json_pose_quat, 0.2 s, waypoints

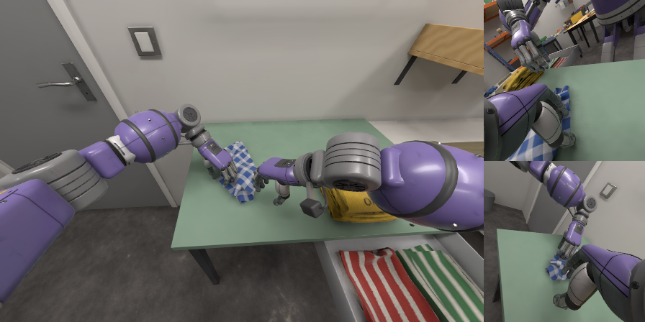R 423 -68 893, 4 4 -100, 73 68 5, 41, tips 15 19 124, 21 75 125, 4 75 125, -13 76 121. L 533 72 817, -3 -5 -100, 51 86 -5, 35, tips 15 -19 125, 21 -70 126, 4 -69 125, -13 -69 121. Base. Head 0 45. Camera 186 0 1249, 71 0 -71, 0 -100 0
{"right": {"position": [0.423, -0.068, 0.893], "rotation": [0.010, 0.396, 0.918, 0.025], "gripper": 0.041, "thumb": [0.015, 0.019, 0.124], "index": [0.021, 0.075, 0.125], "middle": [0.004, 0.075, 0.125], "ring": [-0.013, 0.076, 0.121]}, "left": {"position": [0.533, 0.072, 0.817], "rotation": [0.007, -0.263, -0.964, 0.026], "gripper": 0.035, "thumb": [0.015, -0.019, 0.125], "index": [0.021, -0.070, 0.126], "middle": [0.004, -0.069, 0.125], "ring": [-0.013, -0.069, 0.121]}, "base": [0.000, 0.000, 0.000], "head": [-0.001, 0.784]}

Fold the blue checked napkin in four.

{"right": {"position": [0.423, -0.069, 0.893], "rotation": [0.014, 0.396, 0.918, 0.028]}, "left": {"position": [0.529, 0.067, 0.813], "rotation": [0.009, -0.263, -0.964, 0.033], "gripper": 0.025, "thumb": [0.015, -0.026, 0.125], "index": [0.021, -0.064, 0.126], "middle": [0.004, -0.064, 0.125], "ring": [-0.013, -0.064, 0.121]}}
